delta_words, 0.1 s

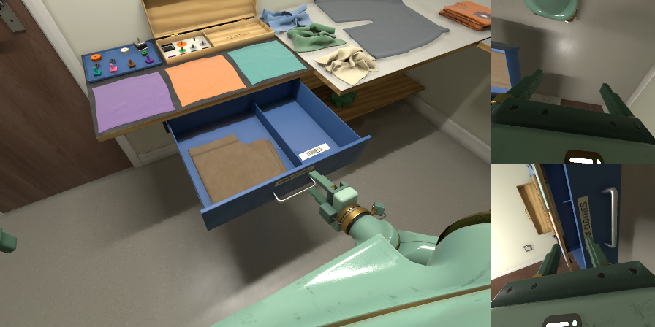R 182 534 316, -41 33 85, 15 94 -29, 50. L -367 307 67, 0 100 0, -90 0 -43, 110. Base. Head -26 54. Camera 1346, 0 81 58, 100 0 0

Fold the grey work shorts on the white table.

R up 19 L up 19 tipaway 0 B500500500 E500500
